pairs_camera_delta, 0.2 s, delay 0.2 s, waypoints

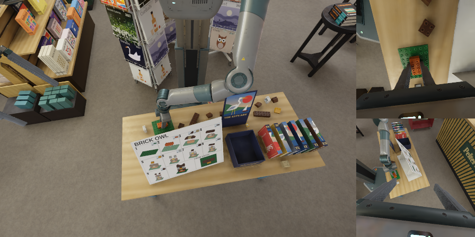R -398 -49 452, 59 51 62, -29 86 -43, 128. L -96 33 986, -12 51 85, 30 84 -46, 30. Base. Camera 910, -5 -46 -88

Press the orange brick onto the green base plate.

R: position x=+0 y=+0 z=+0 | L: position x=+1 y=+0 z=+1 rotation rx=+0.2 ry=+0.4 rz=-0.3 grip=+22 | base forward=+0 left=+0 turn_left=+0.0
